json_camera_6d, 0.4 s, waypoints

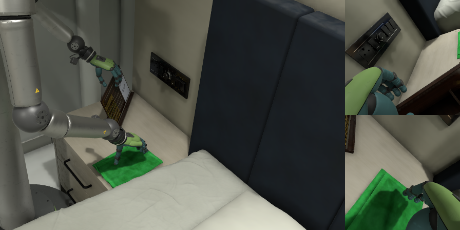R -171 154 1513, -9 79 61, 69 -39 60, 96, tips 15 -12 123, 21 106 124, 4 106 125, -13 107 122, -28 104 102. L -272 -137 1721, 17 80 57, -98 5 21, 39, tips 15 -20 124, 21 -74 125, 4 -75 125, -12 -74 122, -28 -75 109. Camera 1577, 9 -79 -61
{"right": {"position": [-0.171, 0.154, 1.513], "rotation": [-0.714, -0.476, 0.514, 0.695, -0.391, 0.604], "gripper": 0.096, "thumb": [0.015, -0.012, 0.123], "index": [0.021, 0.106, 0.124], "middle": [0.004, 0.106, 0.125], "ring": [-0.013, 0.107, 0.122], "little": [-0.028, 0.104, 0.102]}, "left": {"position": [-0.272, -0.137, 1.721], "rotation": [-0.140, 0.596, -0.790, -0.976, 0.053, 0.213], "gripper": 0.039, "thumb": [0.015, -0.020, 0.124], "index": [0.021, -0.074, 0.125], "middle": [0.004, -0.075, 0.125], "ring": [-0.012, -0.074, 0.122], "little": [-0.028, -0.075, 0.109]}}

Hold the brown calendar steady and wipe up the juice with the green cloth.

{"right": {"position": [-0.172, 0.163, 1.519], "rotation": [-0.714, -0.475, 0.514, 0.695, -0.391, 0.603], "gripper": 0.096, "thumb": [0.015, -0.012, 0.123], "index": [0.021, 0.106, 0.124], "middle": [0.004, 0.106, 0.125], "ring": [-0.013, 0.107, 0.122], "little": [-0.028, 0.104, 0.102]}, "left": {"position": [-0.273, -0.131, 1.727], "rotation": [-0.140, 0.596, -0.791, -0.976, 0.052, 0.212], "gripper": 0.027, "thumb": [0.015, -0.026, 0.124], "index": [0.021, -0.066, 0.125], "middle": [0.004, -0.067, 0.125], "ring": [-0.012, -0.066, 0.122], "little": [-0.027, -0.068, 0.109]}}
